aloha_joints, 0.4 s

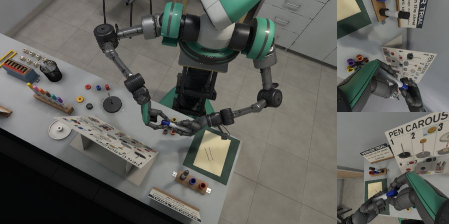R joints 75 71 -59 116 94 -63 101, 495 -151 249, -4 88 -48, 68 -33 -65, 10, tips 15 33 124, 24 57 125, 6 59 124, -10 43 56, -22 41 51. L joints 46 31 -48 110 76 -44 135, 490 -98 228, 8 -97 25, -35 20 91, 10, tips 15 -35 124, 24 -62 125, 6 -58 124, -10 -43 56, -22 -42 51. Torso joints 235. Base. Camera 848 -139 1072, -44 -1 -90, -16 98 7
[0.795, 0.546, -0.832, 1.921, 1.318, -0.769, 2.355, 0.10, 0.015, -0.035, 0.124, 0.024, -0.062, 0.125, 0.006, -0.058, 0.124, -0.010, -0.043, 0.056, -0.022, -0.042, 0.051, 1.301, 1.243, -1.029, 2.030, 1.648, -1.095, 1.760, 0.11, 0.015, 0.033, 0.124, 0.024, 0.057, 0.125, 0.006, 0.059, 0.124, -0.010, 0.043, 0.056, -0.022, 0.041, 0.051, 0.235, 0.000, 0.000, 0.000]

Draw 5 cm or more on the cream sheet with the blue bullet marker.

[0.747, 0.605, -0.800, 1.941, 1.390, -0.756, 2.275, 0.00, 0.016, -0.041, 0.123, 0.023, -0.057, 0.124, 0.006, -0.056, 0.123, -0.010, -0.043, 0.057, -0.022, -0.042, 0.051, 1.298, 1.235, -1.033, 2.037, 1.641, -1.089, 1.769, 0.00, 0.016, 0.045, 0.120, 0.022, 0.052, 0.123, 0.006, 0.051, 0.122, -0.010, 0.043, 0.056, -0.022, 0.041, 0.052, 0.235, 0.000, 0.000, 0.000]
